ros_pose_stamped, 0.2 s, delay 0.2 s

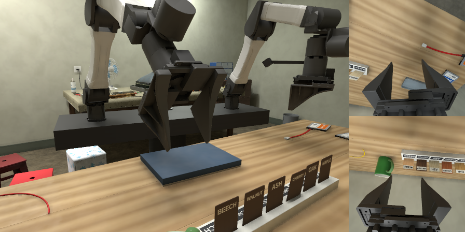R 593 -192 135, 73 10 -67, -14 99 -1, 75. L 418 255 136, -2 -1 -100, -58 81 1, 75. Camera 907 -347 254, -90 38 -22, 39 92 0
right_pose: {position: {x: 0.5926, y: -0.1923, z: 0.1345}, orientation: {x: -0.063, y: 0.912, z: 0.024, w: 0.404}}
right_gripper: {position: 0.0746}
left_pose: {position: {x: 0.4180, y: 0.2547, z: 0.1364}, orientation: {x: 0.304, y: -0.952, z: -0.001, w: 0.010}}
left_gripper: {position: 0.0750}

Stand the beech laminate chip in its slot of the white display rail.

right_pose: {position: {x: 0.5619, y: -0.1980, z: 0.1577}, orientation: {x: -0.058, y: 0.937, z: 0.012, w: 0.343}}
right_gripper: {position: 0.0743}
